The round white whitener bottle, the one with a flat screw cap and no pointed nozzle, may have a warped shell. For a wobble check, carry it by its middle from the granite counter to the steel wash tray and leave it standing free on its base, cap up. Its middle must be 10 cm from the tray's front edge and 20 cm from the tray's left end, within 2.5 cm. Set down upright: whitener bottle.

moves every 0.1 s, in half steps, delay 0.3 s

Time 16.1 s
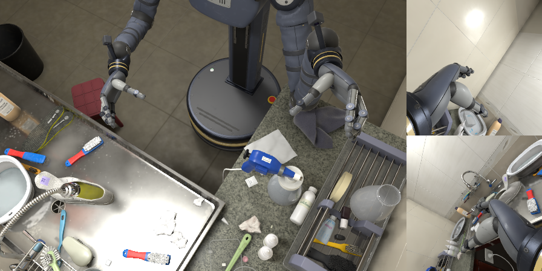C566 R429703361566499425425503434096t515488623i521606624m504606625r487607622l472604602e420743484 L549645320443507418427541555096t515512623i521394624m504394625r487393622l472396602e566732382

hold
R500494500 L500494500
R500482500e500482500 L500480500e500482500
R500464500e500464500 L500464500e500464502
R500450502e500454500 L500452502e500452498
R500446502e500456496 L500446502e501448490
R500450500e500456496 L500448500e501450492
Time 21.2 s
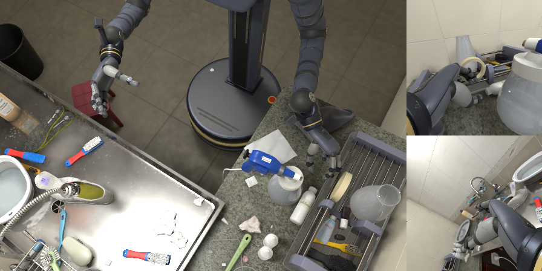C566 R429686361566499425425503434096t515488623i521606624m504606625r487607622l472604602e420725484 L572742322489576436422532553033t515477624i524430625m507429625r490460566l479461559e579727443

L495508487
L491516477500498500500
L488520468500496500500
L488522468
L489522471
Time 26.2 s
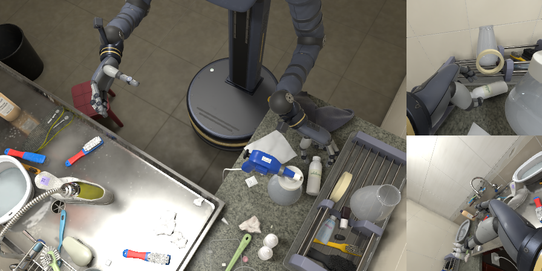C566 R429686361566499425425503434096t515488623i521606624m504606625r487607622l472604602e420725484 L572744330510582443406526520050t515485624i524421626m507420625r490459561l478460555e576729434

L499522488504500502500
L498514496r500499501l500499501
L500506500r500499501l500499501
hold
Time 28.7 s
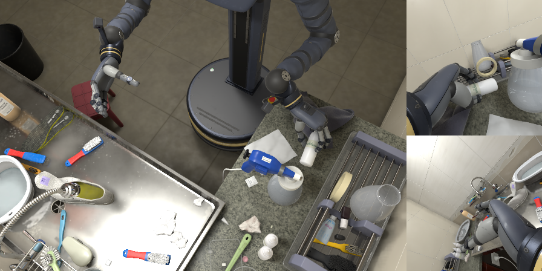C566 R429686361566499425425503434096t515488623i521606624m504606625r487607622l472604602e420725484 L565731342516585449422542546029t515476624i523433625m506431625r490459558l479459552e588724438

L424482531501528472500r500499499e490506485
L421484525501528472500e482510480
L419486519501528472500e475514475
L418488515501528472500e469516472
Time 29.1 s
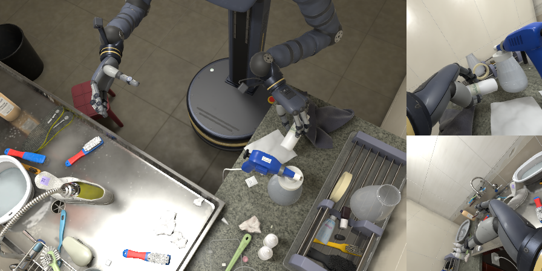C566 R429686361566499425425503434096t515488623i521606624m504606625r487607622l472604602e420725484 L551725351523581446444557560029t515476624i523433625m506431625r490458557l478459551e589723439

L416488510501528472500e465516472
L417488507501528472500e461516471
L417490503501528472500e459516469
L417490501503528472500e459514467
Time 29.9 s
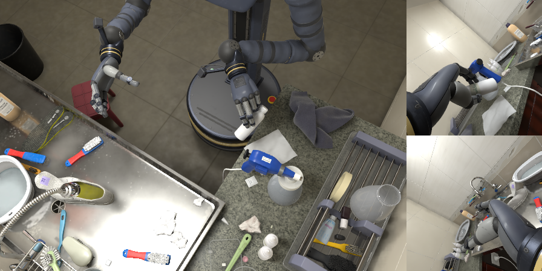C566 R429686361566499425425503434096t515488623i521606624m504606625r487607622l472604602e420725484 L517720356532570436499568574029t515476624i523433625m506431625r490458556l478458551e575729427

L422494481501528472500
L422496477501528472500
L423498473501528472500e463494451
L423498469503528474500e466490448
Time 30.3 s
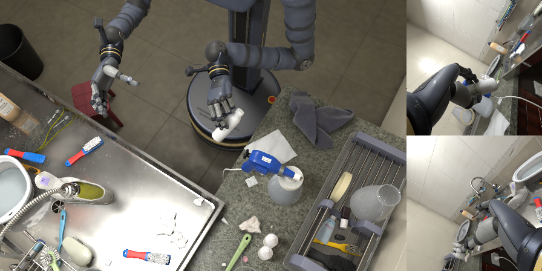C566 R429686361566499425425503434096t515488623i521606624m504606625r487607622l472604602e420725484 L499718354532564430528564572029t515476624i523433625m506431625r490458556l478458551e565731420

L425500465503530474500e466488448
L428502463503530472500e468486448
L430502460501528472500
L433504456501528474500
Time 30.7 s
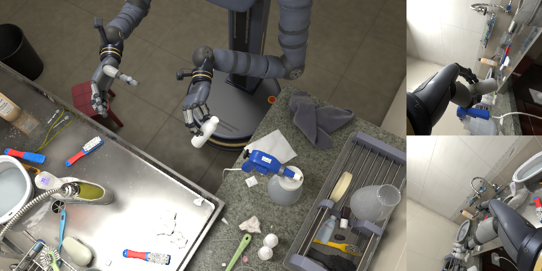C566 R429686361566499425425503434096t515488623i521606624m504606625r487607622l472604602e420725484 L482717348530558424555554564029t515476624i523433625m506431625r490458556l478458551e556730410

L435508452503530474500
L440510447503530472500
L444512443501528472500
L447516439501528472500t501473492m500513496r500499499
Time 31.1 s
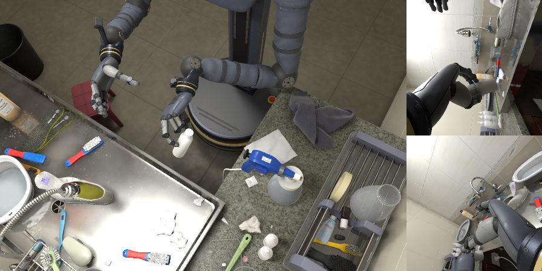C566 R429686361566499425425503434096t515488623i521606624m504606625r487607622l472604602e420725484 L467717340526553419577540551029t515476624i523433625m506431625r490458556l478458551e549726399

L451520438503528472500
L457526437503528474500e489456440
L465534436503526476500e492458447
L473540435502522480500
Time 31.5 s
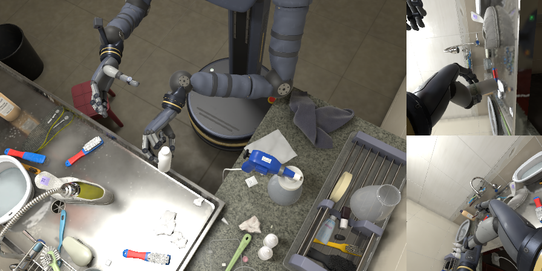C566 R429686361566499425425503434096t515488623i521606624m504606625r487607622l472604602e420725484 L455720329521549415590523536029t515476624i523433625m506431625r490458556l478458551e543720388

L482546446504516486500
L490548465
L496538481
L501518494
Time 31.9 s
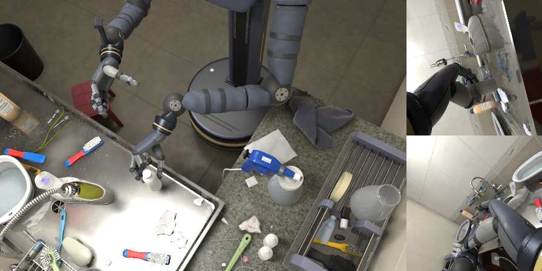C566 R429686361566499425425503434096t515488623i521606624m504606625r487607622l472604602e420725484 L445727314513547412599502516029t514475624i523433625m506430625r490457556l478458551e540712377

hold
hold
hold
L500502500
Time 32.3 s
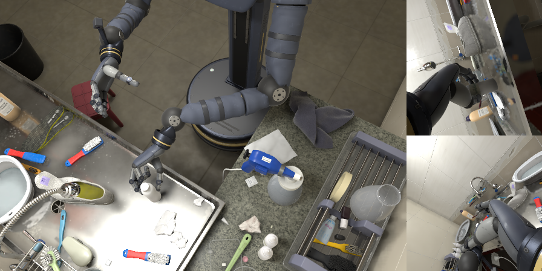C566 R429686361566499425425503434096t515488623i521606624m504606625r487607622l472604602e420725484 L444734309511547413599500513029t514475624i523433625m506430625r490457556l478458551e538711377

L500506500500498502500
L500508500502498504500
L500508502502498504500t503474492m500515495
L500508502
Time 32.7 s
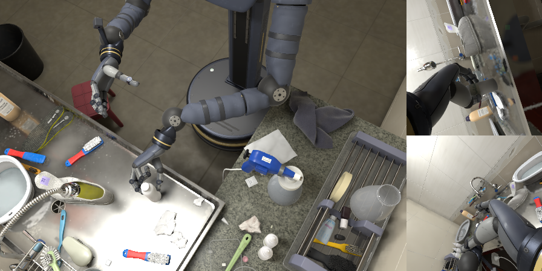C566 R429686361566499425425503434096t515488623i521606624m504606625r487607622l472604602e420725484 L444734309511547413599500513029t514475624i523433625m506430625r490457556l478458551e538711377

L500510500500500502500
L500510500
L500510500
L500508500
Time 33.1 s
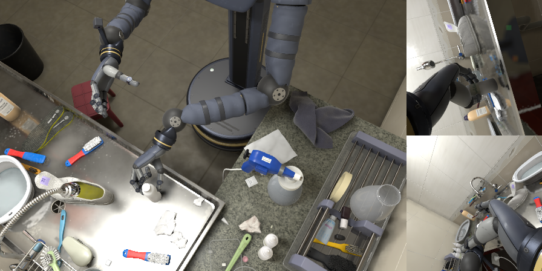C566 R429686361566499425425503434096t515488623i521606624m504606625r487607622l472604602e420725484 L444736309511548413599502514029t514476624i523433625m507430626r490457556l478458551e538712378

L500508500
L500510500
L500512500
L500500500t505474491
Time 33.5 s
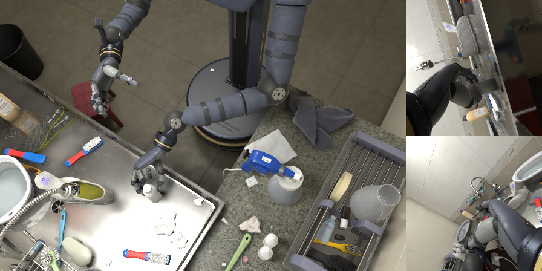C566 R429686361566499425425503434096t515488623i521606624m504606625r487607622l472604602e420725484 L444738309511548413599503514029t514476624i523433625m507430626r490457556l478458551e538713379

hold
hold
hold
hold
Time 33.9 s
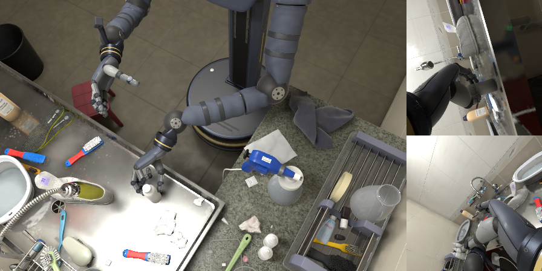C566 R429686361566499425425503434096t515488623i521606624m504606625r487607622l472604602e420725484 L443738309511548413599503514029t513476624i523433625m507430626r490457556l478458551e538713379

hold
L502502500t502484496i499507498m499509497
Lt500497500i500501500m500502500
Lt500501500i500499500m500499500
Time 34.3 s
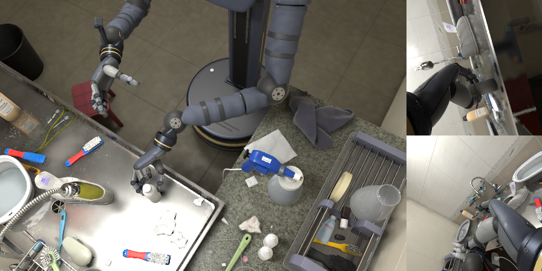C566 R429686361566499425425503434096t515488623i521606624m504606625r487607622l472604602e420725484 L443738309511548413599503514029t514476624i523433625m507430626r490457556l478458551e538713379

Lt500502500i500498500m501497500
Lt501503500i500496500m500496500
Lt501505500i500493500m500494500r500501501l500501501
Lt501513500i500485500m500488499r500501502l500501504
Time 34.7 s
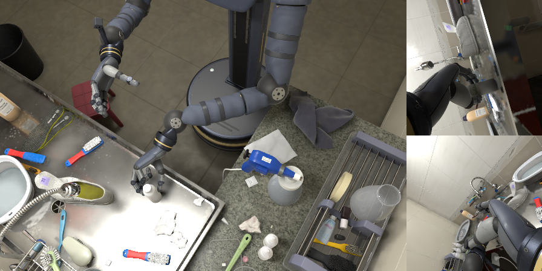C566 R429686361566499425425503434096t515488623i521606624m504606625r487607622l472604602e420725484 L443738309511548413599503514031t514477624i524433625m506430626r490457556l478458551e538713379

Li500487500m500489499r500502506l500501503
Lr500501504l501501506
Li500497500r500503504
Lr500502503l501501504
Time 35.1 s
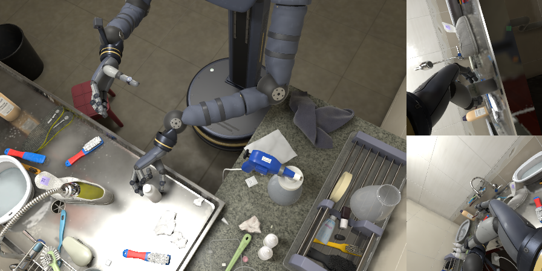C566 R429686361566499425425503434096t515488623i521606624m504606625r487607622l472604602e420725484 L444739309511548413599503514046t515484624i524424625m507422626r490458557l478459552e538713379

Lr500501503l500500502
L499498506l500500501
L498496520r500500502
L495492540r500499502
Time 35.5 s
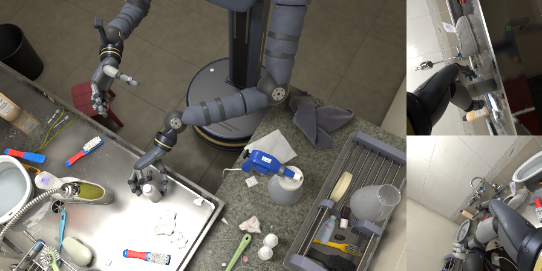C566 R429686361566499425425503434096t515488623i521606624m504606625r487607622l472604602e420725484 L444739309511548413599503514062t515492624i524415625m507414625r490461562l479461558e538713379

L491486557
L490476569
L491464576
L492456574
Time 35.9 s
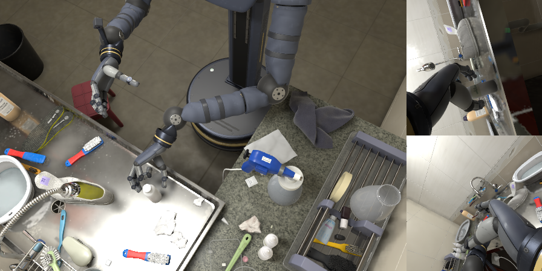C566 R429686361566499425425503434096t515488623i521606624m504606625r487607622l472604602e420725484 L443738313511548413599503514062t515492624i524415625m507414625r490461565l479461559e538714380

L491456559
L495464542
L498480520
hold
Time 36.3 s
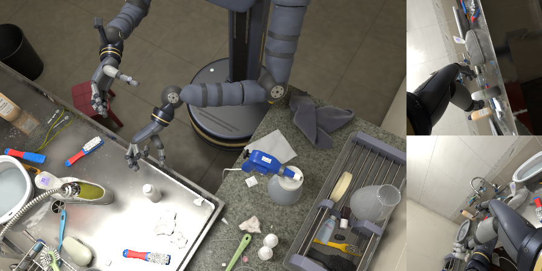C566 R429686361566499425425503434096t515488623i521606624m504606625r487607622l472604602e420725484 L441731329510548413599503514062t515492624i524415625m507414625r490460566l479461559e538717384

hold
hold
hold
L500500500
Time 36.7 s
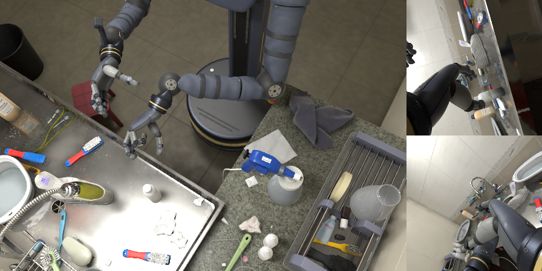C566 R429686361566499425425503434096t515488623i521606624m504606625r487607622l472604602e420725484 L441726334511548413599503514062t515492624i524415625m507414625r490460566l479461559e537718386

hold
hold
hold
hold
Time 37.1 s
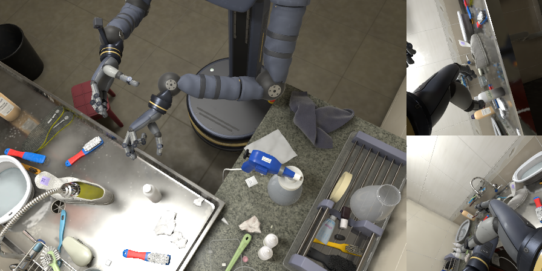C566 R429686361566499425425503434096t515488623i521606624m504606625r487607622l472604602e420725484 L441726334511548413599503514062t515492624i524415625m507414625r490460566l479461559e537718386

hold
hold
hold
hold
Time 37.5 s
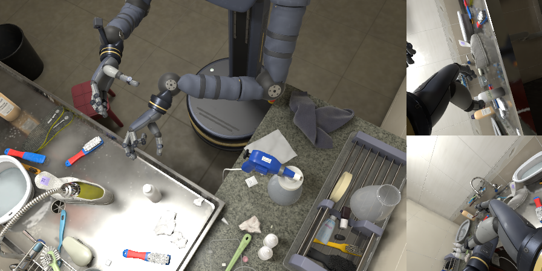C566 R429686361566499425425503434096t515488623i521606624m504606625r487607622l472604602e420725484 L441726334511548413599503514062t515492624i524415625m507414625r490460566l479461559e537718386

done
